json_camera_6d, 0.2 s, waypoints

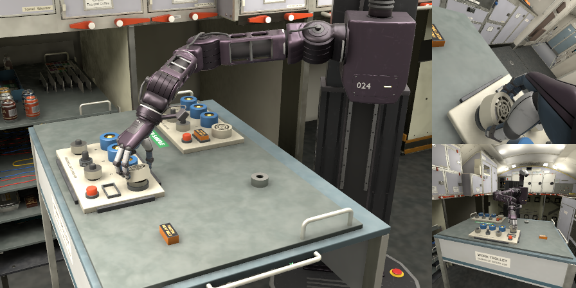R -184 60 1249, 0 91 41, -72 28 -63, 52, tips 12 6 104, 20 70 105, 5 71 105, -9 36 47, -18 35 43. Base. Camera 1438, 0 -91 -41
{"arm": {"position": [-0.184, 0.060, 1.249], "rotation": [0.692, 0.296, -0.658, -0.722, 0.283, -0.632], "gripper": 0.052, "thumb": [0.012, 0.006, 0.104], "index": [0.020, 0.070, 0.105], "middle": [0.005, 0.071, 0.105], "ring": [-0.009, 0.036, 0.047], "little": [-0.018, 0.035, 0.043]}, "base": [0.000, 0.000, 0.000]}

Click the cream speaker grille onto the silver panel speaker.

{"arm": {"position": [-0.183, 0.060, 1.249], "rotation": [0.688, 0.384, -0.616, -0.721, 0.270, -0.638], "gripper": 0.037, "thumb": [0.013, 0.024, 0.103], "index": [0.019, 0.061, 0.105], "middle": [0.005, 0.062, 0.103], "ring": [-0.009, 0.036, 0.046], "little": [-0.018, 0.034, 0.043]}, "base": [0.000, 0.000, 0.000]}
